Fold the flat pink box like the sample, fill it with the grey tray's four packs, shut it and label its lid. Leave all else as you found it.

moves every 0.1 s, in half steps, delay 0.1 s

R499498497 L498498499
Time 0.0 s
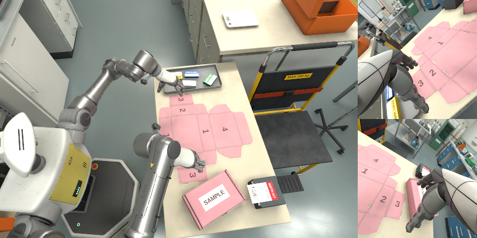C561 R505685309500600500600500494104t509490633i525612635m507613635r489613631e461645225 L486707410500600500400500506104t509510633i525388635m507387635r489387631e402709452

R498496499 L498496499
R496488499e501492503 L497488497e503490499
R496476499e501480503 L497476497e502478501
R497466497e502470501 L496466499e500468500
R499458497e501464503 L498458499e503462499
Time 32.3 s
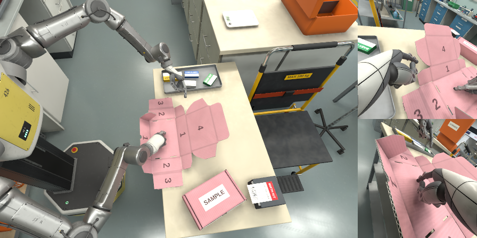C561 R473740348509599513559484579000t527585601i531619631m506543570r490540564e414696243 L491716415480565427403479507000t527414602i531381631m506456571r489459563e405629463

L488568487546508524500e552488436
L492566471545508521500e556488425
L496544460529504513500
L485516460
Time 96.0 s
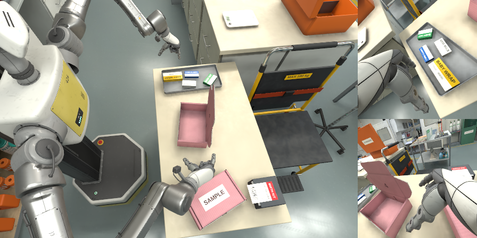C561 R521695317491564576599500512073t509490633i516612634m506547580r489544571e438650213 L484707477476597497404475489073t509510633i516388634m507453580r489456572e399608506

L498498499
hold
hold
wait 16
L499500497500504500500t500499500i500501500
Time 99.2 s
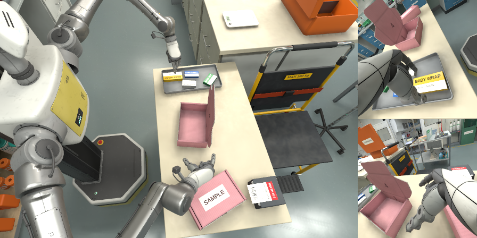C561 R521695317491564576599500512073t509490633i516612634m506547580r489544571e438650213 L488716463497600502470497595042t512489634i516408636m507453580r489456571e414618504

L501508485496542494500t500503500i500499500m500500501e536520490
Lm500500501
L496498499
hold
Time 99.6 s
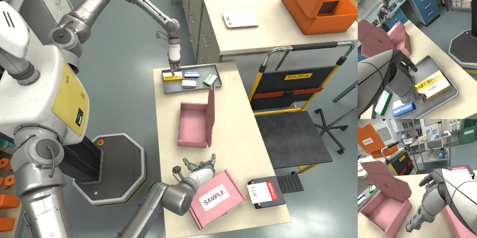C561 R521695317491564576599500512073t509490633i516612634m506547580r489544571e438650213 L489718461500600500488500599044t512491634i516407636m507453580r490456572e417620503

hold
hold
L496534499
L494568498
L494570498500498500500
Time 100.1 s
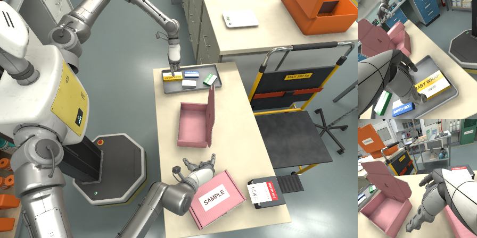C561 R521695317491564576599500512073t509490633i516612634m506547580r489544571e438650213 L488720461500600500488500599045t512491634i516407636m507453580r490456572e418621503

L496552499t500499500i500501500
L498530499t501496500i500505500
L499514497t501492500i500508500e513506494
L498504499t502491500i500504500
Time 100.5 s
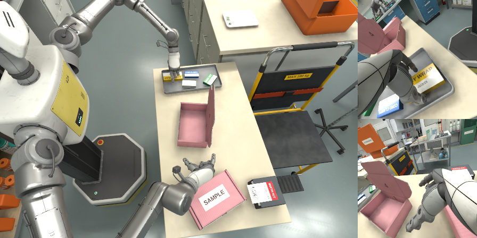C561 R521695317491564576599500512073t509490633i516612634m506547580r489544571e438650213 L488732461500600500487500599043t512490634i516409636m507453580r490456572e421628503

Lt501497500i500505500
Lt499502500i500502500
Lt499498500i500508499m500500498r499500498
L498488499t500491499i501511498m500500496r499500497
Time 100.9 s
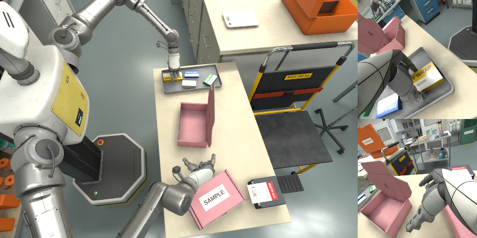C561 R521695317491564576599500512073t509490633i516612634m506547580r489544571e438650213 L488733461500600500487500599036t513486634i516414636m507453580r490456572e422628502

L498472499t500488499i501512499r500500497
L498448499t501486499i501512499m500500497r500500497
L498436499t501486499m500500497r500500497
L498454499t501486498i501512498m500500497r500500497
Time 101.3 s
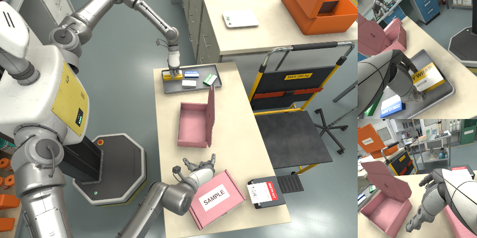C561 R521695317491564576599500512073t509490633i516612634m506547580r489544571e438650213 L488728461500600500487500599034t513485634i516417635m507453576r489456568e420625503

Lt501486498i501513498m500500497r500500497
L498498499t500487498m500500497r500499497
Lt500487498m500500497r500499497
Lt500487498m500500497r500499497
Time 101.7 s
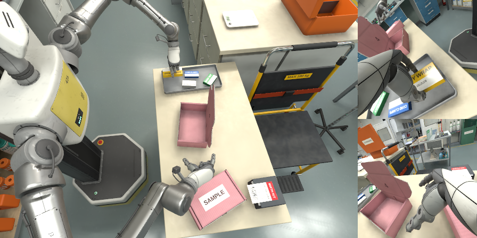C561 R521695317491564576599500512073t509490633i516612634m506547580r489544571e438650213 L488722461500600500487500599034t513485634i516416635m507453572r489456564e418623503

Lt500487499m500500497
Lt500487499m500499498r500499498
Lt500487499m500499498
Rt501503501i500496501 L498496499t500487498r500499499
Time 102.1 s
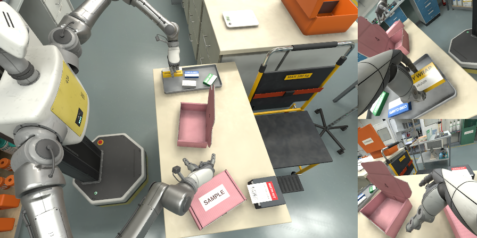C561 R521695317491564576599500512073t509490633i516612634m506547580r489544571e438650213 L488722461500600500487500599034t513485634i516417635m507452568r489454561e418623503

R502496505503504499500t501507501i500491501 L509476471500498500500t500487498e516486491
R511494511508508501500t502510501i500489501 L524446430500492500500t500487498e525468484
R515496510511512500500t502511500i500489500 L535446398502474501500t500487498e536464477
R517494511511514500500t502511500i500490500 L540470385502452501500t500487499e549456467
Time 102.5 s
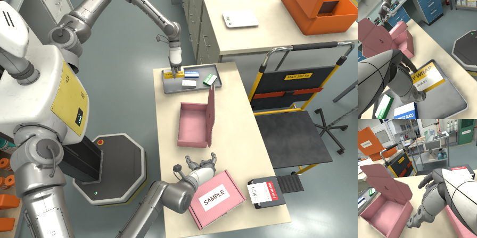C561 R523694319493561579600500508059t510499634i517602635m506547580r489544571e438653214 L491715452500600501482499598034t513485634i516417635m507452568r489454560e420619502

R514496509509510499500t502510500i500490500 L532490403498452499500t500487499e550456463
R508496507506506500500t502511500i500489500 L520496435499466497500t500487499
R503496508504504500500t502511500i500489500 L512498457499474497500t500487498
R502496507504504500500t502510500i500489500 L510498463499478497500t500487498e541458460
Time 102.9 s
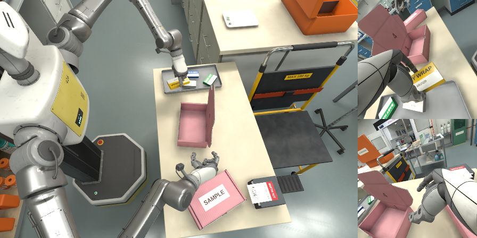C561 R526694321499556583600500501037t513514634i517586635m506547580r489544571e438663216 L498713433499600501452499588035t513485634i516417635m507452568r489454560e432607493

R503496503503504499500t502509500i500489500 L507500458498482499500t500487498e517516494
R505496504503506499500t501508500i499489500 L509500459500480500500t500487498e489568530
R505496508504506500500t501507500i499495500 L513500460501472498500t500487499e487594534
R508494512506506500500t501507500i500495500 L522498436499460497500t500487499e506616519
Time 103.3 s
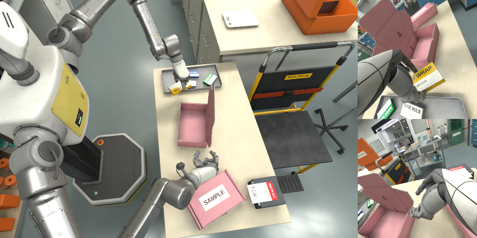C561 R527693322502555584600499498022t514523634i516575636m506547580r489544571e438666217 L500713425498600501441498580034t513485634i516417635m507452568r489454560e433611493

R511496511509510499500t500502500i501493499 L532500411499446497500t500487499e530622499
R515496510511512500500t500498500i500499500 L540498395499436497500t500487498e561612468
R517496511511512500500t500501500i500499500 L545496382500432496500t500487498e590596432
R512494509507508498500t500504500 L544498378500428496500t500487498e602582406
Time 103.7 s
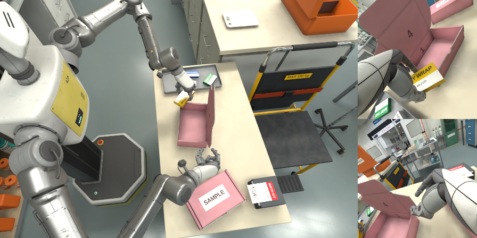C561 R531692324508549587600500491017t514526634i517571635m506547580r489544571e438674220 L507713405498600500414498551034t513485634i516417635m507452568r489454560e439633492

R502498505504504500500 L542502379499430497500t500487499e607566380
R497496501t500506499i500493499 L530516409501446498500t500487499e581556394
Rt501516495i502481494m500500497r500500497 L516540446501468498500t500487499
Rt500500501i499500500m501500500r499500500 L505560481501486498500t500487498
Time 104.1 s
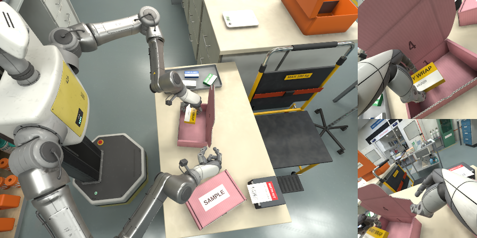C561 R532692325510547588599500488009t516532634i517568635m506547580r489544571e438679223 L515716383499600500401499510035t513485634i516417635m507452568r489454560e459647471

Rm500500501r500500501 L499570497t500487498
L497562503t500487498
L497550503t500487498e497532492
Ri500502500 L497534501t500487499
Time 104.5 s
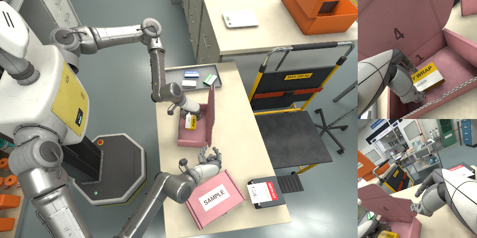C561 R532692325510547588599500488011t515531635i516569635m507547580r489544572e438679223 L516729382499600500400499507034t513485634i516417635m507452568r489454560e460658466

L499520502t500489499i501511499
Rt500500499 L499508502t500495500i501505500
L499502504t500500499i500499500
L497500503t500501500
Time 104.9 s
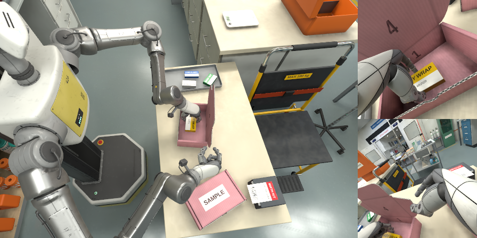C561 R532691325510547588599500488012t515531634i517570635m506547580r489544572e438679222 L516734382499600500400499507035t513486634i517416636m507452568r489454560e460661465

Li500499500
Lt500501500
Lt500502500i500498500
Lt499505500i500493500m500501503r500501502
Lm500501506r500501506
Lt500502500i500496500m500500506r500501506
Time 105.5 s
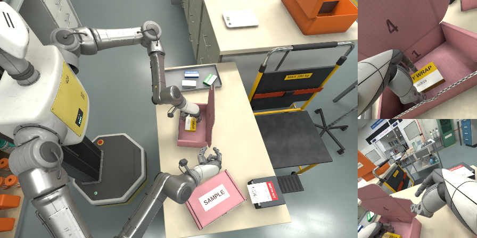C561 R532692325510547588599500488012t515531634i517570635m506547580r489544572e438679222 L516734382499600500400499507043t512490634i516410636m507452569r489454561e460661465

Lt500499500m500500507r500501506
Lm500500506r500501505
Lm500501505r500501504
L497474501r500501503
